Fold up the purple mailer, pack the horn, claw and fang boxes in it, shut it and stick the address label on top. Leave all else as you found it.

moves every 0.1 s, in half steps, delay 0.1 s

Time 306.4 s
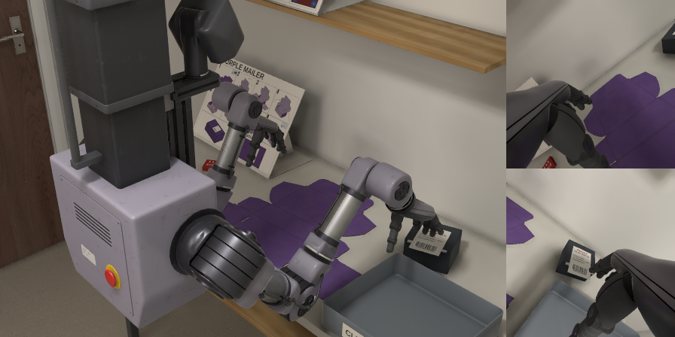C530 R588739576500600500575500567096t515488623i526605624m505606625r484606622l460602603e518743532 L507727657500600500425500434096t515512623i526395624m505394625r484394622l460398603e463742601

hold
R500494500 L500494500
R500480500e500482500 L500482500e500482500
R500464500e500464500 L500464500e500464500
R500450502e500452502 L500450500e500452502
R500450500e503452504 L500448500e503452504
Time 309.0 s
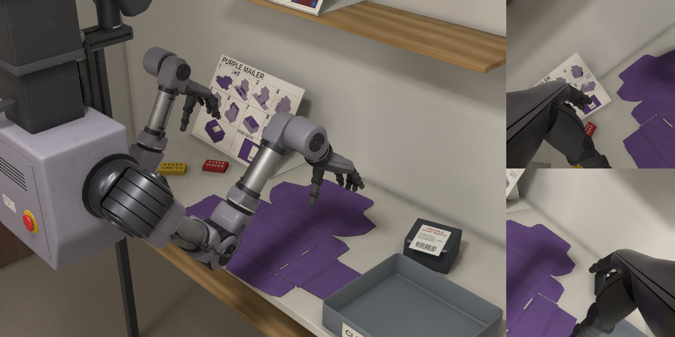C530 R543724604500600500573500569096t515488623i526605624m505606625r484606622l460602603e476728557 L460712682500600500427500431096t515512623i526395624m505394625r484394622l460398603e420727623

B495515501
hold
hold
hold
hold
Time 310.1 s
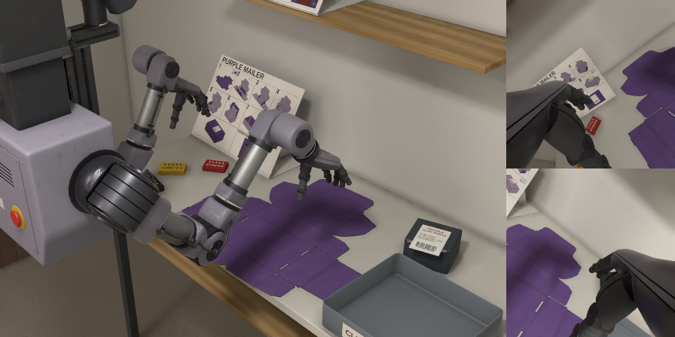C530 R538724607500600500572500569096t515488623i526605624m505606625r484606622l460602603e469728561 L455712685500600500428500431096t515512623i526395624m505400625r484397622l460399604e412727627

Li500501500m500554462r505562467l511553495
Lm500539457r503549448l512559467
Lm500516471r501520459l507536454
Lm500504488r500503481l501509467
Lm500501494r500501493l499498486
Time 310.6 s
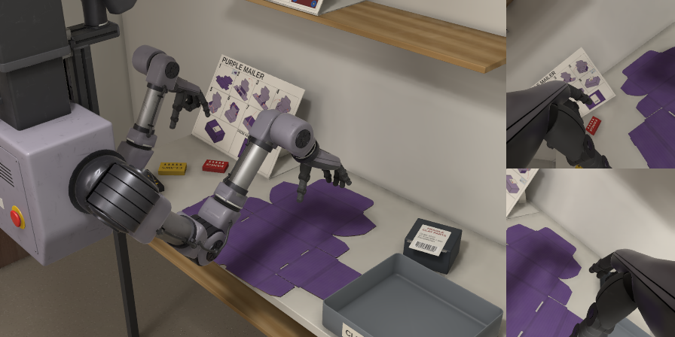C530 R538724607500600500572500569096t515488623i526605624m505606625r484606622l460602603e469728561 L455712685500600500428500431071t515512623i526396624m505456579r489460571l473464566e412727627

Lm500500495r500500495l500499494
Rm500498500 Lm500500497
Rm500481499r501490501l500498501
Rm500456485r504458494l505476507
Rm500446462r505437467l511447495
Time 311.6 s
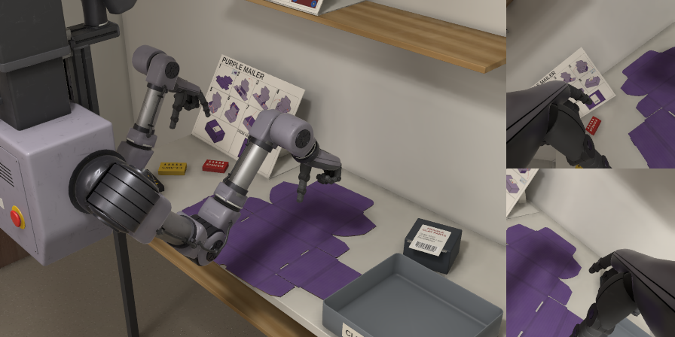C530 R538724607500600500572500569071t515488623i526604624m505544578r489540568l473537564e469728561 L455712685500600500428500431071t515512623i526396624m505457574r489460566l473463560e412727627

R505510503502492500500t500503501i499492501m500500497 L510514500500506498500t500497501i499508501
R514528509506480499500t500507501i499488501 L527534501501518496500t500493501i499511501
R528548517509466496500t500510501i499488500 L545560501502532491500t500490501i499512500
R535564521511454496500t500511500i499490495 L564578501503542487500t500489500i499510495
R538572525513448495500t500510498i499490491 L572594502505548485500t500490498i499510491
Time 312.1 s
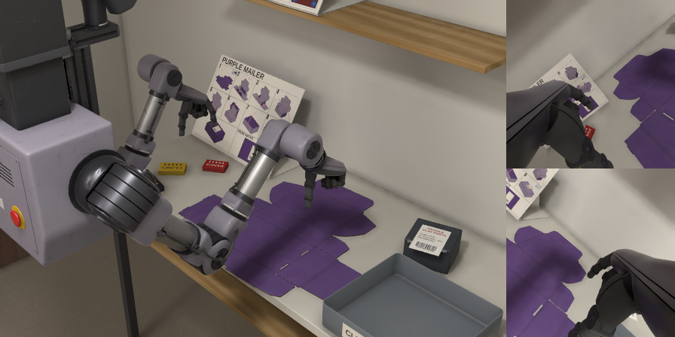C530 R542731610501600504559496580055t515497624i524591625m505544574r489540566l473537560e472731556 L461721685504600501418503443055t515503624i525409625m505457574r489460566l473463560e410730626

R542576526516446497500t500510493i499491487 L578600502505552483500t500490493i499509487
R542574526518446496500t500510489i499491489 L578600502505554483500t500490489i499509489
R542574526518446496500t500510486i500496493 L578600504505554483500t500490487i500504494
R542574526517446494500t500509491i500496498 L576598503505552483500t500491491i500504498
R542572526515448495500t500504500i500496499m500500499r500500499 L572592504505550483500t500493501i499507498m500500499r500500498l500500499
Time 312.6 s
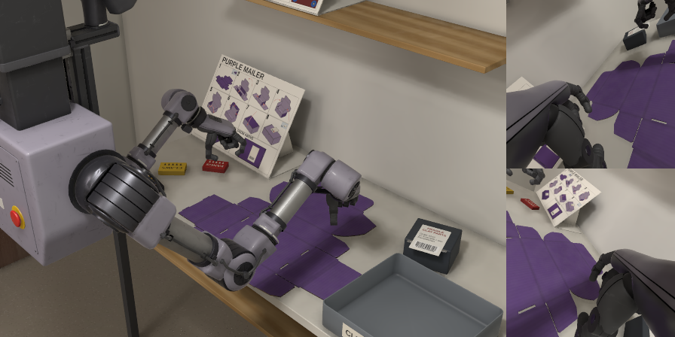C530 R552750617499599517514483598030t515514611i524576610m505543574r489540566l473537560e486731543 L482747686517599499402517487030t515486611i524423610m505457574r489460566l473463560e405733626

R537562523513456495500t501511500i499487496m500500497r500500497l500500498 L562578504505542485500t500501499i500500499m500500499r500500499l500499500
R530548518512466498500t500501498i500499500m500500501r500501500l500501500 L550560506504532489500t500499498i500499500m500500501l500500501
R518528511510478498500t500502498i500498500m500500501r500500501l500501500 L531536502503520493500t501495498i500507498m500500499l500500499
R507512505t500496499i501506502l500500501 L513516502t501485497i499517494m500500497r500500497l500500497
L500504500502502498500t500501499i500498501m500500501r500500501l500501500
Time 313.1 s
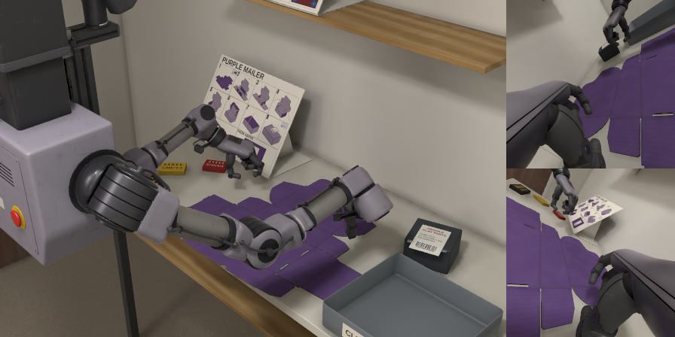C530 R559762622495597526483474595021t516521609i523570609m505543574r489540566l473538559e500719545 L495762686525597495405525517020t516479609i523431608m505457573r489460565l473462559e410725632

L498500500t500504499i501492503m500500502l500500501
Lt499507500i501490503
R500502500i500501500 L502502500
R500522500502500498500 L500522500
R498546500505500495500 L498546500t500501500
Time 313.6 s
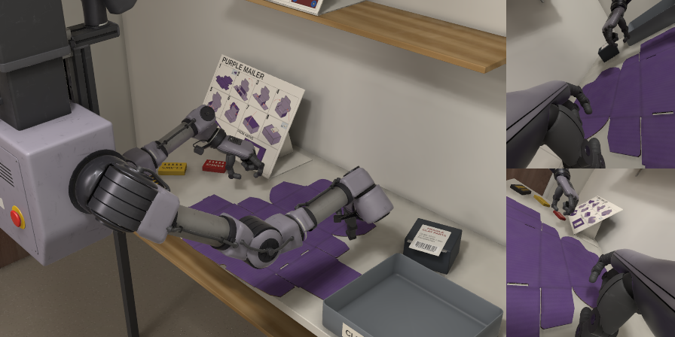C530 R559764622496596526483474595026t516518609i523574610m505543574r489540566l473538560e500718545 L495764686526597496405526517024t515481608i523426609m505457575r489460566l473462559e410725632

R498560498507500493500 L498560498
R498558498505500493500 L498558500
R500544500503500495500 L500544500
R500532502 L500532500
R500526502502500500500 L502528500
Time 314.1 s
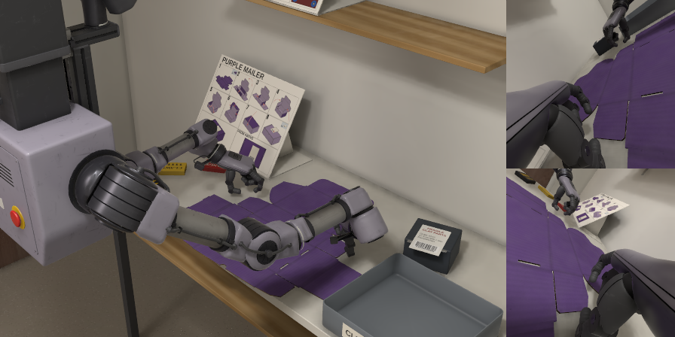C530 R559776622500595530482471594026t516518609i523574610m505543574r489540566l473538560e500719544 L495776686526597495405526517025t515481608i523426609m505457575r489460566l473462559e410725633

R498524502 L502526500
R498516502 L500514500
R500506500 L500506500
Rt499500500
R498504498
L500502498
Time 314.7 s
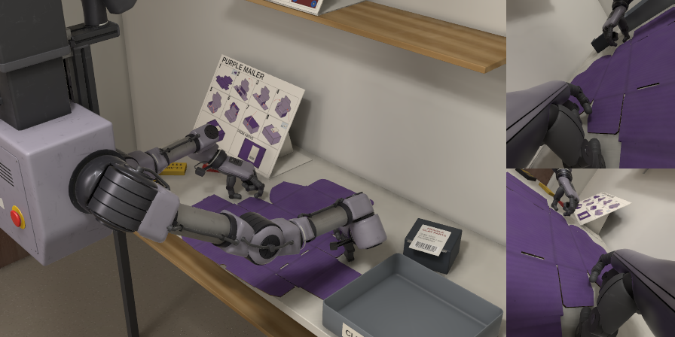C530 R559780622500595530482470594025t516519608i523574610m505543574r489540566l473538560e501717546 L495780686526597496405526517025t516481608i523426609m505457575r489460566l473462559e411723634

R495502505 L507502493
R490502510498500502500 L514502487t500501501
R488502513 L518502486
R488504511497500505500 L512502489t500500501
R482504504497502505500 L505504493500502500500
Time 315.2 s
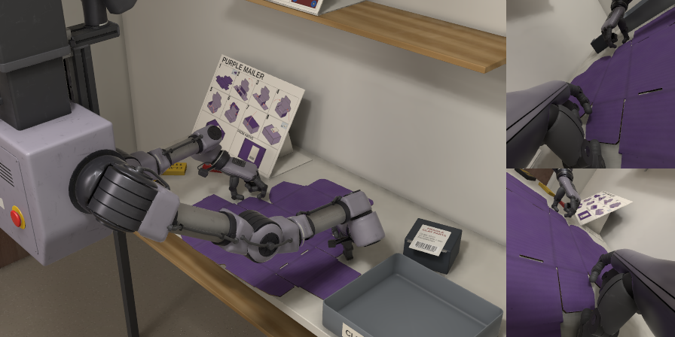C530 R558780624499596528482472594027t514517608i523574610m505543574r489540566l473538560e501716548 L497780684525597496405525517026t515483609i523426609m505457575r489460566l473462559e413723633

R475504499497506505500t501502500 L501504496500506498500
R468506494497508505500t503503500 L496504499498508498500
R468504494497508507500 L496504499498508498500t502497500
R475500497t505504500 L498500498t503497500
R484496501503502504500t506505500 L499496496499502496500t504496500
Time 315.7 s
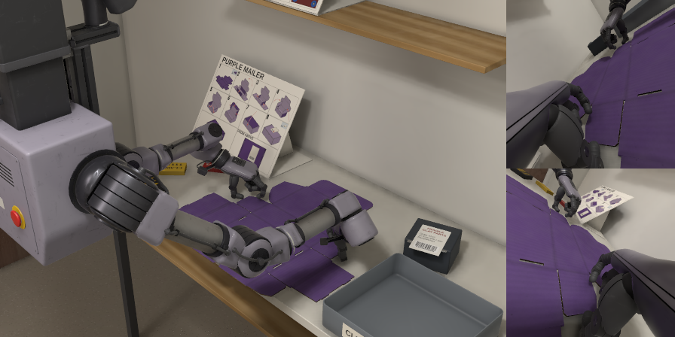C530 R553780622497597525488475596028t512516609i523574610m505543574r489540566l473538560e495724544 L497780685525597494406526522027t513484609i523426609m505457575r489460566l473462559e413720635

R491490504507502503500 L501490494499500494500
R495484505t506506499 L505486493497500495500t505495499
R495482505509500502500t505507498 L507482493496500493500t505494499
R493480507509500502500t505508498 L507478493496500491500t505493498
R489480508509500502500t505509498 L508478490t505492498
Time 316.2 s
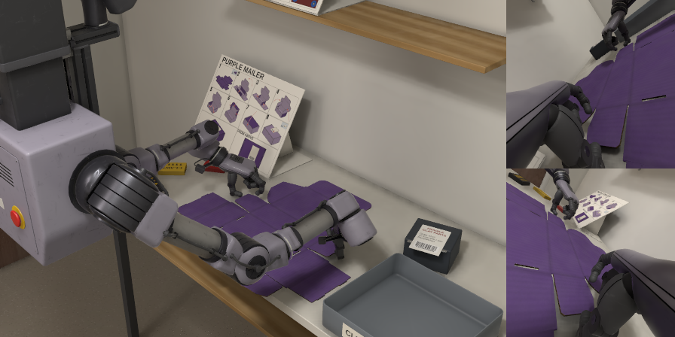C530 R553776622497595530488470595029t515515609i523574610m505543574r489540566l473538560e493727542 L496776685529595493407530522029t514485610i523426609m505457575r489460566l473462559e412722635

R488476511t505509498 L510478488t505491498
R486478513500502502500t505510498 L513478485
R485478517496502501500 L515480483498498502500t505491498
R482482520494502501500t505509499 L516480480501498506500t505490499
R482484520492500500500t504509499 L518484478502500508500
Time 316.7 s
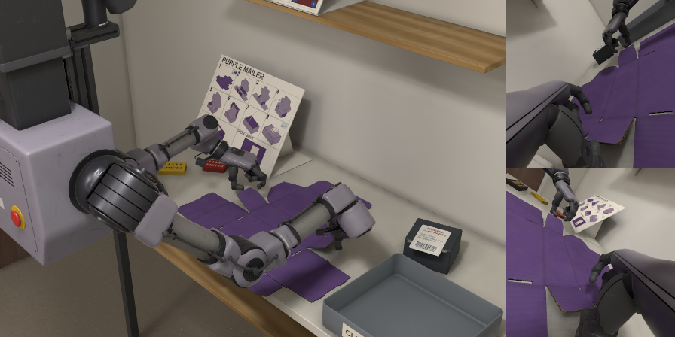C530 R551770624497595530488470595027t516517607i523574610m505543574r489540566l473538560e492728541 L498770684529595494407530522026t515483608i523426609m505457575r489460566l473462559e411724633

R480488520494500499500t504509500 L520488478499500506500
R480490520494500501500t503509500 L518492478499500506500t504491500
R481498518496502501500 L516498478
R485502515496502501500t501507501 L512502481500500502500
L507508486498500502500t501495501
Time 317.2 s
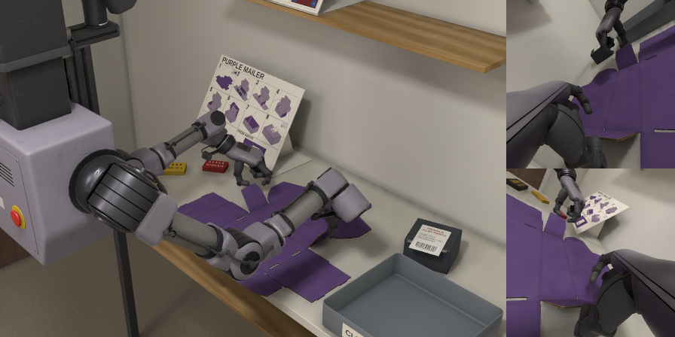C530 R548765627498597524489476596021t518523606i523574610m505543574r489540566l473538560e490727546 L501765680524597495406524523021t518478607i523426609m505457575r489460566l473462559e415723630

R491510504t500502502 Lt500498502
Rt499500503 Lt499501503
Rt498498504 Lt498502504
Rt498496504 Lt498503504
Rt498496504 Lt498503504
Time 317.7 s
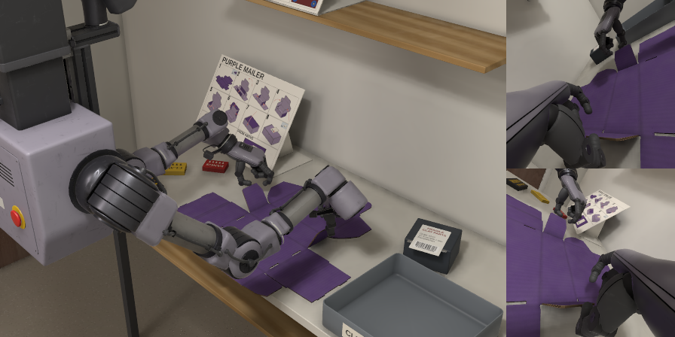C530 R548765628498597523489477597021t517523607i523574610m505543574r489540566l473538560e489727547 L502765680522597495405523523020t517477606i523426609m505457575r489460566l473462559e416722630

Rt499497504 Lt499503504
Rt499498503 Lt499502503
Rt500499499 Lt500502499
R504498499t500499498
R512498487 L488498513
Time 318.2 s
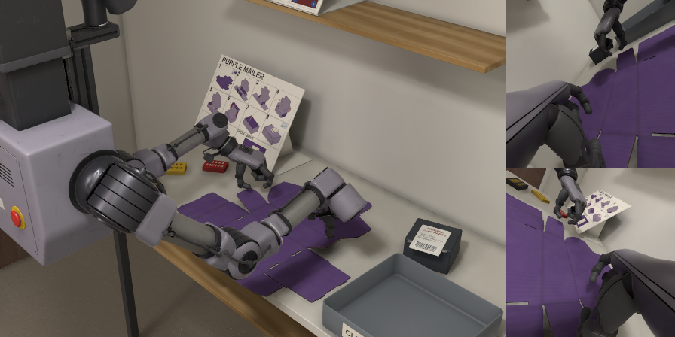C530 R547766628497597523489477597025t515519610i523574610m505543574r489540566l473538560e489727547 L502767679523597494405523523025t516481609i523426609m505457575r489460566l473462559e416723630

R521498473 L474498524
R520498459 L460496526502500500500
R516498446502500498500 L451496520
R503500426 L429500510504500497500
R496500409501500496500 L409500506504500497500
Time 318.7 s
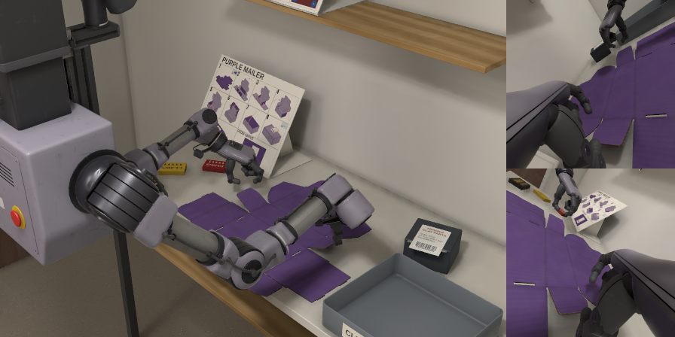C530 R551766618499597524489476596026t515518609i523574610m505543574r489540566l473538560e491729541 L493766684523597495406523523025t516482609i523426609m505457575r489460566l473462559e411725632

R491500398503500495500 L394502503504500497500
R492500391503498495500 L391500504504500497500
R493502395503498495500 L394502503504500497500
R495506405501500496500 L407506503504500497500
R495520436 L435520503
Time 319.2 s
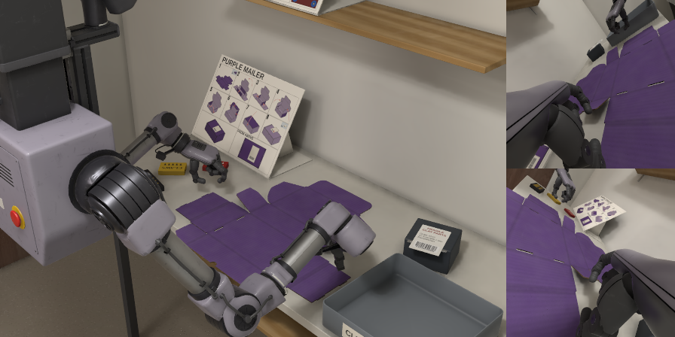C530 R549766592503597526487475596026t515518609i523574610m505543574r489540566l473538560e489739514 L466766685526597500406525524025t516482609i523426609m505457575r489460566l473462559e386738631

R500530467 L468530504502500498500
R502524489 L491524504
L498510502500500500500
L500502500
hold
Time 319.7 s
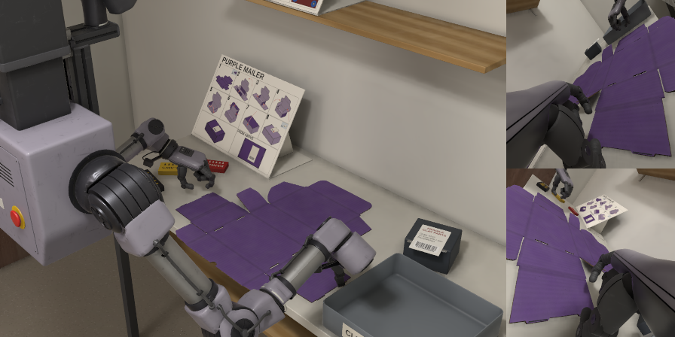C530 R549770585504597526487475596026t515518609i523574610m505543574r489540566l473538560e488740504 L460770686527596501406526524025t516482609i523426609m505457575r489460566l473462559e376740631

hold
hold
R498518500 L500518500
R498534502502500500500 L498534502
R496538501 L496538501
R496534501 L498532502
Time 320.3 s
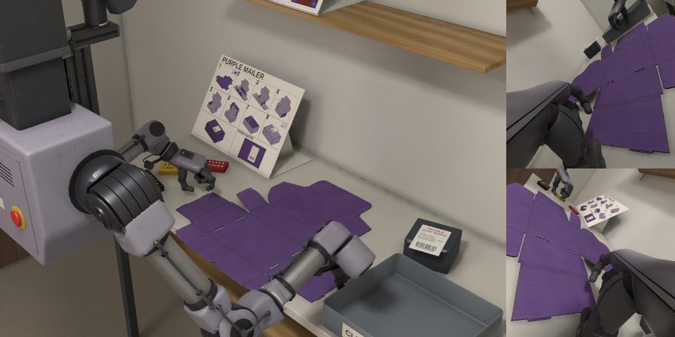C530 R549774585504596526487474596026t515518609i523574610m505543574r489540566l473538560e487740504 L460774686527596501406526524025t516482609i523426609m505457575r489460566l473462559e376740630

R498528500 L500528500
R498522500 L502522500
R497512505 L505514495
R492504510 L509504492
R488502513 L510504488
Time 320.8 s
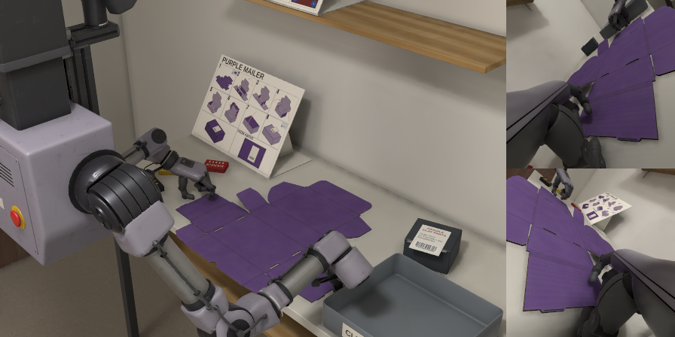C530 R548780586504596527487474596026t515518608i523574610m505543574r489540566l473538560e485741505 L460780686527596501406526524025t516482608i523426609m505457575r489460566l473462559e377741629

R488502511 L508502488
R491498506t501501500 L506498489
R495492505504500501500 L504492491497502496500
R495488505506500501500t503503500 L505488493497502495500
R495482505506500501500t504504499 L505484495498500492500t503497499
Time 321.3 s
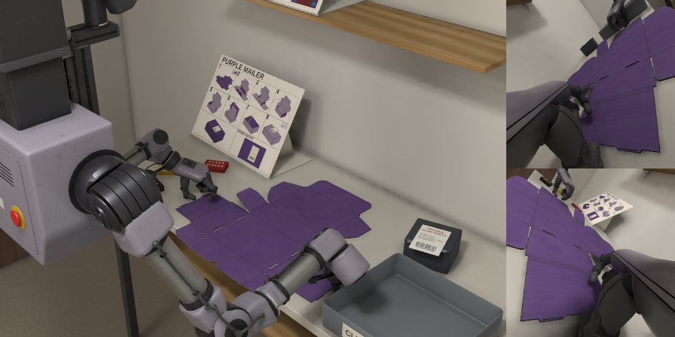C530 R547779587504596527487474596028t513516609i523574610m505543574r489540566l473538560e484742506 L461779684527596501407526524027t513484609i523426609m505457575r489460566l473462559e378741628

R495476505509500502500t505505499 L505478495498500490500
R493472507511500502500t505506498 L506472491496500491500t504496498
R490470510t505507498 L508470488t505495498
R487470515502500502500t505507498 L511470485t505494498
R485472517496500501500t506508498 L515474483501498504500t505494498
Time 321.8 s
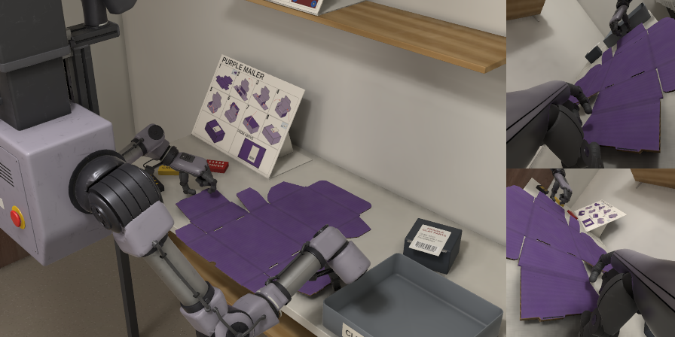C530 R546773588504595532487469594029t513515609i523574610m505543574r489540566l473538560e485741503 L462773683532595500408531525028t513485609i523426609m505457575r489460566l473462559e375741629

R482472522494502501500 L518474480502498508500t505493498
R479474525492502502500t506508499 L520478478500498508500t506493499
R479482525492502502500 L521482475500498508500
R480490522494502501500t505507500 L520488478499498506500
R483496518496502501500 L516494480499500504500t505494500
